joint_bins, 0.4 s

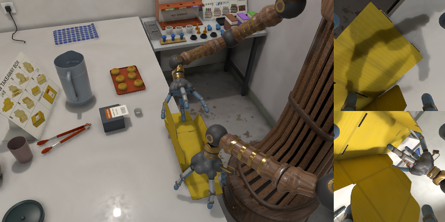R joints 79 45 -98 104 101 -64 -66, 588 -132 874, 8 88 -47, 11 46 88, 195, tips 0 -110 179, 110 0 179, 0 110 179, -110 -1 179. L joints 52 68 -110 110 51 -81 -23, 620 211 779, 17 8 -98, -1 100 8, 195, tips 0 110 179, 109 -1 179, 1 -109 179, -110 0 179. Torso joints 347. Base. Camera 919 797 1836, -18 -70 -69, -97 25 0

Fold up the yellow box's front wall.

145 134 104 164 68 152 154 255 128 128 128 128 128 128 128 128 128 129 129 128 128 128 128 128 128 128 128 238 128 128 128 128 128 128 127 128 128 128 128 128 128 128 128 128
